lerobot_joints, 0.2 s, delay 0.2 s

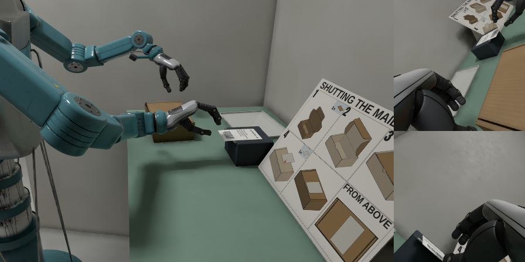R joints 58 38 -90 96 -44 -72 111, 615 -187 107, 83 -8 -55, 54 -5 84, 26, tips 15 26 124, 21 67 125, 4 67 125. L joints 44 30 -28 90 57 -61 -16, 595 171 116, 19 -17 -97, -73 63 -26, 39, tips 15 -20 125, 21 -74 125, 4 -74 125. Torso joints 338. Base. Camera 298 -1008 476, 29 87 -40, 95 -30 4
{"right_j1.pos": 58.1, "right_j2.pos": 37.7, "right_j3.pos": -89.9, "right_j4.pos": 96.2, "right_j5.pos": -43.9, "right_j6.pos": -72.3, "right_j7.pos": 110.8, "right_grip.pos": 27, "right_thumb_x.pos": 15.0, "right_thumb_y.pos": 26.4, "right_thumb_z.pos": 124.4, "right_index_x.pos": 21.2, "right_index_y.pos": 67.0, "right_index_z.pos": 125.3, "right_middle_x.pos": 4.2, "right_middle_y.pos": 67.4, "right_middle_z.pos": 125.2, "left_j1.pos": 44.4, "left_j2.pos": 30.2, "left_j3.pos": -28.0, "left_j4.pos": 90.4, "left_j5.pos": 56.9, "left_j6.pos": -61.4, "left_j7.pos": -15.8, "left_grip.pos": 41, "left_thumb_x.pos": 15.2, "left_thumb_y.pos": -19.5, "left_thumb_z.pos": 124.8, "left_index_x.pos": 21.2, "left_index_y.pos": -73.8, "left_index_z.pos": 125.5, "left_middle_x.pos": 3.9, "left_middle_y.pos": -74.1, "left_middle_z.pos": 125.1, "t1.pos": 337.7, "forward.pos": 0.0, "left.pos": 0.0, "turn_left.pos": 0.0}

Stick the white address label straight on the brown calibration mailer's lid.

{"right_j1.pos": 57.4, "right_j2.pos": 33.8, "right_j3.pos": -89.6, "right_j4.pos": 86.0, "right_j5.pos": -46.1, "right_j6.pos": -67.9, "right_j7.pos": 115.6, "right_grip.pos": 17, "right_thumb_x.pos": 15.5, "right_thumb_y.pos": 31.3, "right_thumb_z.pos": 123.5, "right_index_x.pos": 21.1, "right_index_y.pos": 64.0, "right_index_z.pos": 124.8, "right_middle_x.pos": 4.2, "right_middle_y.pos": 65.6, "right_middle_z.pos": 124.7, "left_j1.pos": 44.5, "left_j2.pos": 30.2, "left_j3.pos": -28.0, "left_j4.pos": 90.4, "left_j5.pos": 56.9, "left_j6.pos": -61.4, "left_j7.pos": -15.8, "left_grip.pos": 42, "left_thumb_x.pos": 15.3, "left_thumb_y.pos": -18.9, "left_thumb_z.pos": 124.9, "left_index_x.pos": 21.2, "left_index_y.pos": -74.0, "left_index_z.pos": 125.7, "left_middle_x.pos": 3.8, "left_middle_y.pos": -74.2, "left_middle_z.pos": 125.2, "t1.pos": 337.7, "forward.pos": -0.1, "left.pos": 0.1, "turn_left.pos": 0.0}
